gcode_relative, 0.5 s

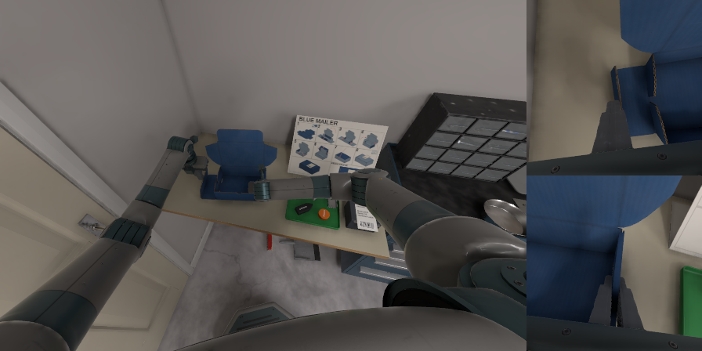R 686 -141 33, 63 -16 -76, -25 -97 0, 9. L 766 157 80, 26 -4 -97, -25 -97 -3, 0. Base. Head -12 50. Camera 129 -15 794, 63 -13 -77, -21 -98 0

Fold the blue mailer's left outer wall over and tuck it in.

T1 G91 G1 X0.1 Y-0.3 Z-0.1 A0.0 B0.0 C0.0 S4.4
T2 G91 G1 X19.8 Y75.0 Z2.9
